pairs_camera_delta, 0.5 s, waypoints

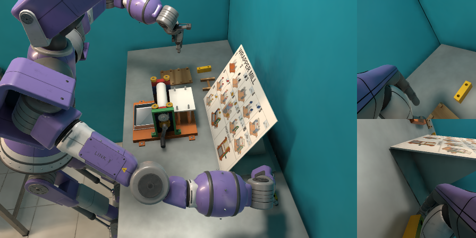R 300 230 952, 57 53 63, -11 -71 70, 49, tips 14 -3 125, 14 76 125, 6 45 62, -10 43 56. L 5 -325 1311, 7 70 71, -17 71 -68, 11, tips 15 -28 124, 15 -65 126, 6 -43 74, -10 -40 66. Base. Camera 878, -7 -70 -71

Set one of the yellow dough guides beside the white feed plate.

R: position x=-87 y=-41 z=-101 rotation rx=-2.9 ry=-6.5 rz=-7.9 grip=-15 thumb thumb_x=+0 thumb_y=+28 thumb_z=+1 index index_x=+4 index_y=-28 index_z=-8 middle middle_x=+0 middle_y=-1 middle_z=+1 ring ring_x=+0 ring_y=+0 ring_z=+0 | L: position x=+0 y=+0 z=+0 grip=-1 thumb thumb_x=+0 thumb_y=+0 thumb_z=+0 index index_x=+1 index_y=+0 index_z=+0 middle middle_x=+0 middle_y=+0 middle_z=+0 ring ring_x=+0 ring_y=+0 ring_z=+0 | base forward=+0 left=+0 turn_left=+0.0
